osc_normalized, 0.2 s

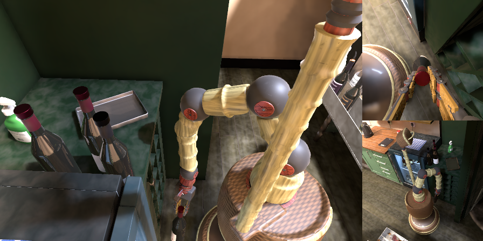R 267 255 366, -15 24 -96, 86 51 -1, 31. Camera -169 503 1545, 61 -35 -71, -51 -86 -1

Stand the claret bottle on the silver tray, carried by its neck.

[0.002, 0.000, 0.028, 0.000, 0.000, 0.000, 1.00]
